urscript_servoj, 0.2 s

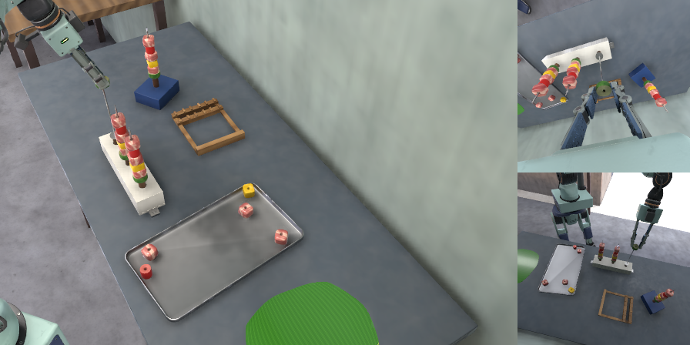R joints -10 42 20 71 -36 65 78, 664 147 271, 27 -24 -93, 64 76 -1, 33. Torso joints 377. Base. Camera -187 -550 1042, 65 22 -73, 33 -95 1
servoj([-0.1687, 0.7256, 0.3438, 1.2311, -0.6338, 1.1302, 1.3637])
rq_move(193)
set_torso([0.377])
set_base([0.000, 0.000, 0.0000])

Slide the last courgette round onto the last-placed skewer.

servoj([-0.1712, 0.7379, 0.3360, 1.2494, -0.6393, 1.1023, 1.3778])
rq_move(200)
set_base([0.000, 0.000, -0.0001])
